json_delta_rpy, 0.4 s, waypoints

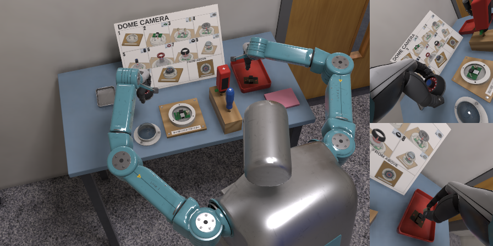R 638 -321 116, 0 0 -100, 85 -53 0, 3, tips 15 33 125, 16 57 126, 6 44 72. L 678 117 193, 0 0 -100, -78 62 0, 55, tips 15 -11 124, 24 -82 126, 6 -81 125. Base. Camera -343 524 1487, 51 -28 -81, -53 -85 -4

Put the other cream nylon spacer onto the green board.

{"right": {"position": {"x": -47.7, "y": 44.9, "z": 80.2}, "rotation": {"roll": -0.1, "pitch": 0.3, "yaw": 2.3}, "grip": 0.00, "thumb": {"thumb_x": 0.2, "thumb_y": 1.6, "thumb_z": -0.4}, "index": {"index_x": -0.2, "index_y": -1.6, "index_z": -0.9}, "middle": {"middle_x": 0.0, "middle_y": -0.1, "middle_z": -0.2}}, "left": {"position": {"x": 0.0, "y": 0.1, "z": 0.1}, "grip": 0.42, "thumb": {"thumb_x": -1.0, "thumb_y": -16.0, "thumb_z": -2.0}, "index": {"index_x": -1.0, "index_y": 7.3, "index_z": -0.7}, "middle": {"middle_x": 1.0, "middle_y": 7.0, "middle_z": -1.0}}, "base": {"forward": -0.1, "left": -0.1, "turn_left": 0.0}}
